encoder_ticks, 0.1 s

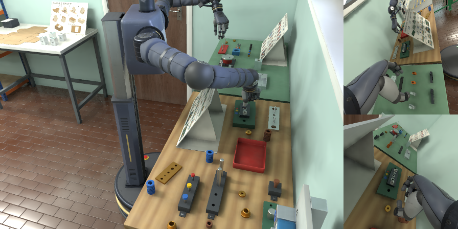R joints 94 56 -114 104 108 -36 -34, 503 -186 956, 0 0 -100, 37 93 0, 16, tips 17 25 106, 17 69 108, 6 44 74, -10 40 66, -22 39 60. L joints 103 89 -98 103 123 -75 -60, 419 399 1093, 0 0 -100, -33 94 0, 57, tips 15 -11 124, 24 -82 125, 6 -83 126, -10 -40 66, -21 -40 59. Torso joints 759. Base. Camera 235 -1308 1672, -6 82 -56, 100 5 -4
3114,2687,749,3230,3273,1643,1667,16,17,25,106,17,69,108,6,44,74,-10,40,66,-22,39,60,3223,3066,931,3218,3447,1194,1363,57,15,-11,124,24,-82,125,6,-83,126,-10,-40,66,-21,-40,59,759,0,0,2048

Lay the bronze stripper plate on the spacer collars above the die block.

3115,2688,748,3231,3271,1644,1669,17,17,25,106,17,69,108,6,44,74,-10,40,66,-21,39,59,3223,3066,931,3218,3446,1194,1363,56,15,-11,124,24,-82,125,6,-83,126,-10,-40,65,-21,-40,59,759,0,0,1978
